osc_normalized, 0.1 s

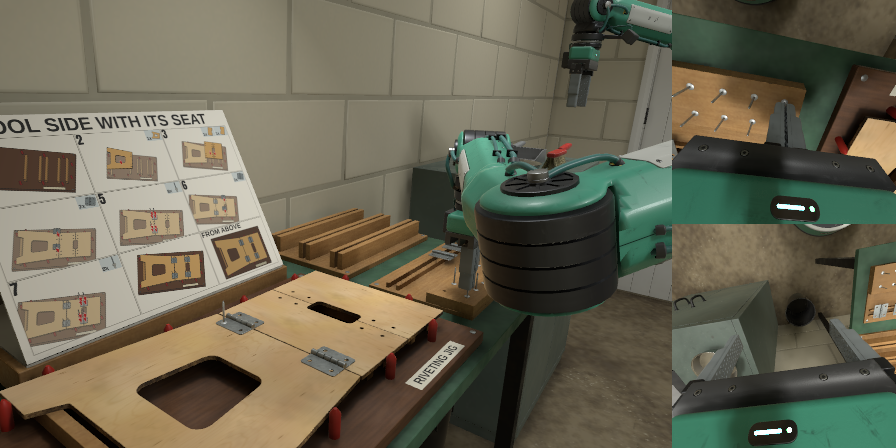R 458 -344 320, 0 0 -100, 0 100 0, 110. L 473 239 36, 0 0 -100, 0 100 0, 1. Base. Camera 218 972 338, 56 -78 -27, -81 -59 4

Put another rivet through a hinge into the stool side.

[0.000, 0.000, 0.000, 0.000, 0.000, 0.000, -1.00, 0.003, 0.003, 0.047, 0.000, 0.000, 0.000, 1.00, 0.000, 0.000, 0.000]
